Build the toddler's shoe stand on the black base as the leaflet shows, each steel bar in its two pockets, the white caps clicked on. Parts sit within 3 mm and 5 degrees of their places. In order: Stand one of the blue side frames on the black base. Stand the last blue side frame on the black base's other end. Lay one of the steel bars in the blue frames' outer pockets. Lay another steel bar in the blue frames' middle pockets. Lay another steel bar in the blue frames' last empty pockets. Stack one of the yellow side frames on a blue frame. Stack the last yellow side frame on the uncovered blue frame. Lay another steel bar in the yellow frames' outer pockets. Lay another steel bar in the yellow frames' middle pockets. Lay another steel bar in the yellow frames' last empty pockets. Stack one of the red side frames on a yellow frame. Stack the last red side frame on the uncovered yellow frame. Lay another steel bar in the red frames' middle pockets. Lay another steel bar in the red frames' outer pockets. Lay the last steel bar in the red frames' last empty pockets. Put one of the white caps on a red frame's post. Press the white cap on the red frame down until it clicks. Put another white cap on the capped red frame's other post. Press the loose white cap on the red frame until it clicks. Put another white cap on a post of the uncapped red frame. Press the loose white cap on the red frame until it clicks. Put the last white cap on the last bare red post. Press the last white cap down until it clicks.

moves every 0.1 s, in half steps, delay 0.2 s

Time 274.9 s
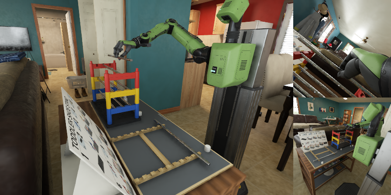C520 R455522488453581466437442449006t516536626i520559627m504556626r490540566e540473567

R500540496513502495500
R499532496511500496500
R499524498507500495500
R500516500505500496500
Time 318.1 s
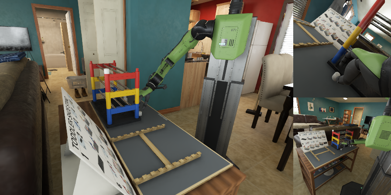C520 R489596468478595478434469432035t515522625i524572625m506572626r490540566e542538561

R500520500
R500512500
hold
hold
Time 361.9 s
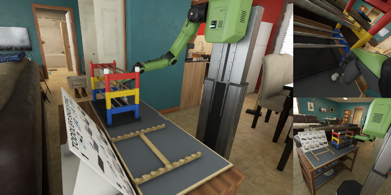C520 R459590524500600501406500533035t515522624i524572625m506572625r490541566e544527555

hold
hold
R507512502500496500500
R511524502500492500500
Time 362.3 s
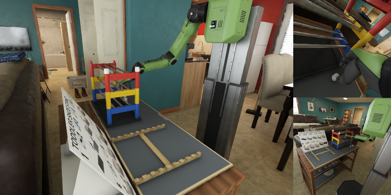C520 R458591524500600501406500533035t515522624i524572625m506572625r490541566e543527555

R509526501500492500500
R504520500498494501500
R502522499500494500500
R502526499500492500500
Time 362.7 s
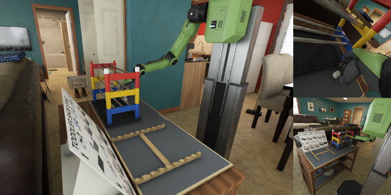C520 R460594525500600501404500529035t515522624i524572625m506572625r490541566e545528556

R499526498500490500500
R500524500500492500500
R500518500500494500500
R500512500
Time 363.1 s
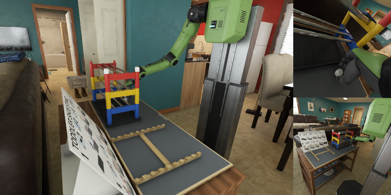C520 R460599524500600500403500524035t515522624i524572625m506572625r490541566e546529554

R500506500500498500500
R500504500
hold
hold
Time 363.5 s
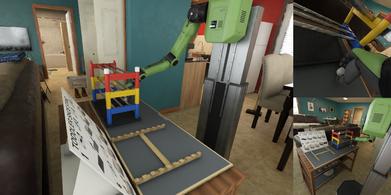C520 R460602525500600500402500521035t515522624i524572625m506572625r490541566e546529553

hold
Rt501513500i498494501m497494501
hold
Ri498494501m498493501
Rt501504500i499493500m500492500
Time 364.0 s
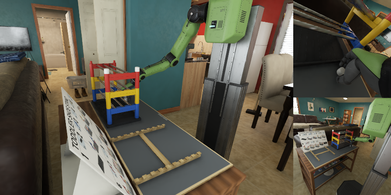C520 R460602525500600500402500521031t515525625i523571626m505571625r490541566e546529553

Rt500504500i499492499m501491499
Rt500506499i499490498m501491498
Rt500510497i499491498m501490497
Rt500512496m501489495
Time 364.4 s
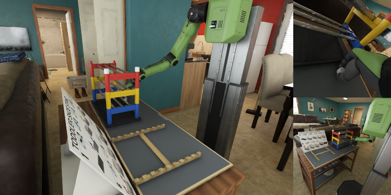C520 R460602525500600500402500521016t516531626i521563627m504562627r490541566e546529553

Rt500513496m501488494
Rt500517495i500493498m500488494
hold
hold
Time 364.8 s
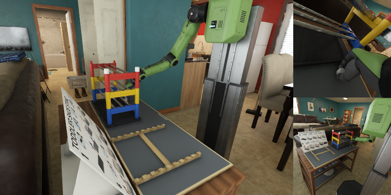C520 R460602525500600500402500521015t516530625i521561626m504560626r490541566e546529553

R500480500500506500500
R497458499500512500500
R490432497501516502500
R483418494501518504500
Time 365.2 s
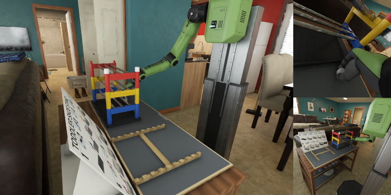C520 R460601525500600500403500522014t516531625i522561626m503559626r490541566e546529554

R476404481504514505500
R477400472504508505500
R482396468504506505500
R490394474503506508500
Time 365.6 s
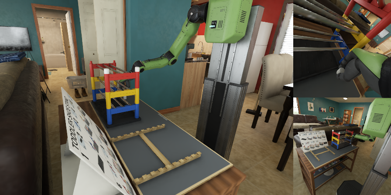C520 R457585523498600501406498533014t516531625i522561626m503559626r490541566e542526556

R497392482502504510500
R502392489502504512500
R504390494501504515500
R505390496501506515500
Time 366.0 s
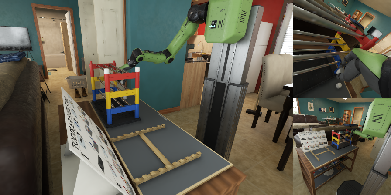C520 R454561518491600504407491537014t516531625i522561626m503559626r490541566e536522558

R500394504503510514500
R488396513504514511500
R466404523506522504500
R447418530505528496500
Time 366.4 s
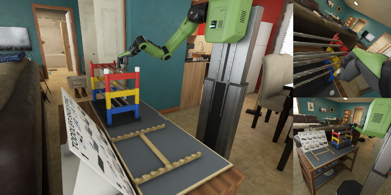C520 R454538518482598506411481542014t516531625i522561626m503559626r490541566e529516560

R433444531500532487500
R429470526494532483500
R430496518490526480500
R435510509489518483500
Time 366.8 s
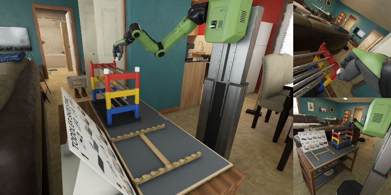C520 R443524524488599510420484558014t516531625i522561626m503559626r490541566e516510550

R448508504489512487500
R465498502492510490500
R482496503
hold
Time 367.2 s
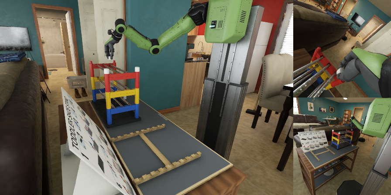C520 R432525525500600504427497568014t516531625i522561626m503559626r490541566e510506542

hold
hold
B499500500
R499500498500500500500 B491500501
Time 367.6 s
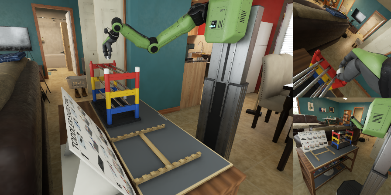C520 R430524525502600502428500570014t516531625i522561626m503559626r490541566e508504539

B478500501
B469500500
B472500496
B484500496
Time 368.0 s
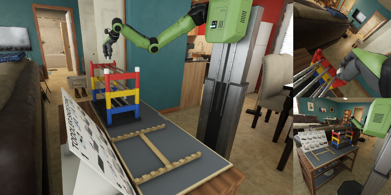C520 R432525525502600502428500569014t516531625i522561626m503559626r490541566e510504541

hold
hold
hold
hold
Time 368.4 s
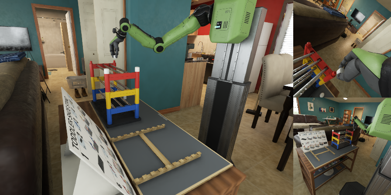C520 R439524533502600502428500570014t516531625i522561626m503559626r490541566e517504547

hold
hold
hold
R497502497
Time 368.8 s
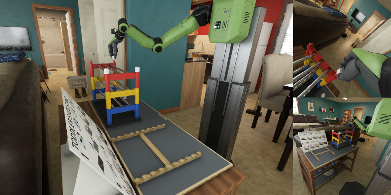C520 R439524532502600502428500570014t516531625i522561626m503559626r490541566e516504546

hold
hold
R504502500497506503500
R504508499496510506500
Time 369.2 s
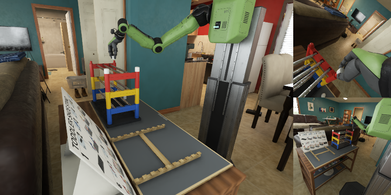C520 R439524531502600502428500569014t516531625i522561626m503559626r490541566e516504546

R502514499497508503500
R500514500
R500514500
R502516499
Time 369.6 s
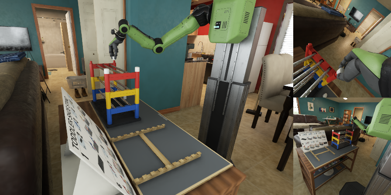C520 R439526531500600500431500573014t516531625i522561626m503559626r490541566e517505546

R502516499
R500514500
R500508500
hold
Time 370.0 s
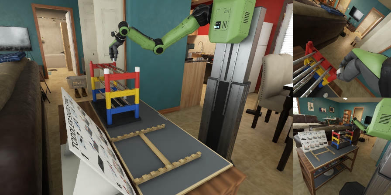C520 R439529531500600500431500573014t516531625i522561626m503559626r490541566e518507547

hold
Rt497493499i500507500m500508500
Rt496486499i500506500m500507499
Rt497485499i499506500m501507499
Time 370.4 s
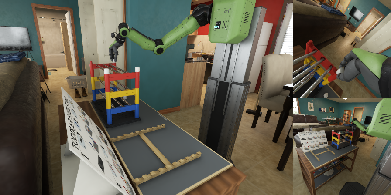C520 R439530531500600500431500573014t516531625i522561626m503559626r490541566e518507547

Rt498487499i500507500m500507500
Rt499499500m500508501
Rt500505500i500504499
Rt500507500i500501499m501502500
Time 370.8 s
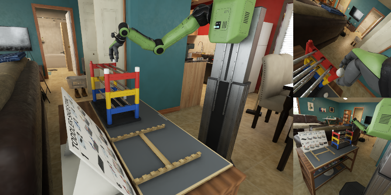C520 R439530531500600500431500573037t513516624i521569626m503567625r490541566e518507547

Rt500505500
hold
hold
R500490500
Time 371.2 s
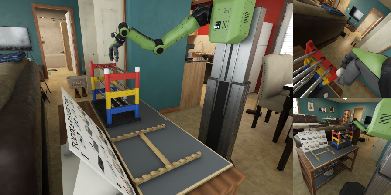C520 R439530531500600500431500573035t512522624i521572625m504573625r490541566e518507547

R500480500
R498470501
R495470504500502500500
R483478513
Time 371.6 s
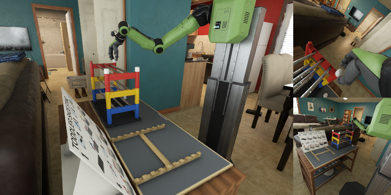C520 R439527531500600500432500573035t512522624i521572625m504572625r490541566e517505546

R476492522500502500500
R477504519
R486508514501502502500
R494514507
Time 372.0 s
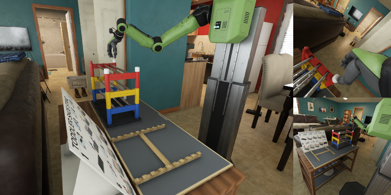C520 R436524534500600500433500574035t512522624i521572625m504572625r490541566e515503546

R501518504500502500500
R503520501500502500500
R505524502
R503524503t501499501
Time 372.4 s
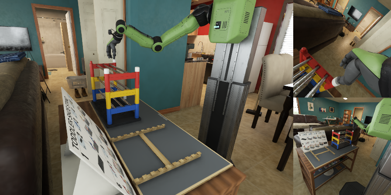C520 R434526536499600500433499574034t513523624i521572625m504572625r490541566e515502546

R501524504t501497501
Rt501495502
Rt501493502
R502524506t501491502
